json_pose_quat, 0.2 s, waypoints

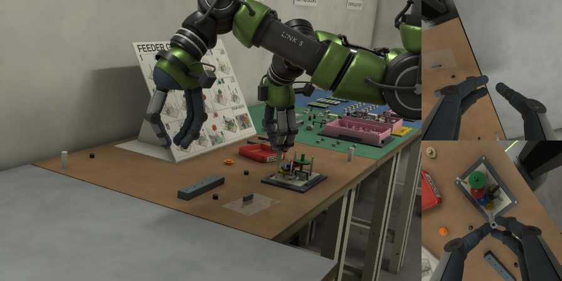R 379 55 90, -7 -9 -99, -83 56 0, 0, tips 0 -8 145, 12 13 147, -12 5 145. L 431 382 149, 0 0 -100, 40 92 0, 13, tips 0 16 145, 12 -14 147, -12 -14 146. Base. Camera -87 1169 391, 48 -84 -25, -86 -51 9
{"right": {"position": [0.379, 0.055, 0.090], "rotation": [0.051, 0.471, -0.880, 0.025], "gripper": 0.000, "thumb": [0.000, -0.008, 0.145], "index": [0.012, 0.013, 0.147], "middle": [-0.012, 0.005, 0.145]}, "left": {"position": [0.431, 0.382, 0.149], "rotation": [0.003, -0.202, -0.979, 0.000], "gripper": 0.013, "thumb": [0.000, 0.016, 0.145], "index": [0.012, -0.014, 0.147], "middle": [-0.012, -0.014, 0.146]}, "base": [0.000, 0.000, 0.000]}

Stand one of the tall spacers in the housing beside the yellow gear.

{"right": {"position": [0.379, 0.055, 0.087], "thumb": [0.000, -0.004, 0.144], "index": [0.012, 0.007, 0.145]}, "left": {"position": [0.430, 0.382, 0.149], "thumb": [0.000, 0.016, 0.146], "index": [0.012, -0.015, 0.147]}}
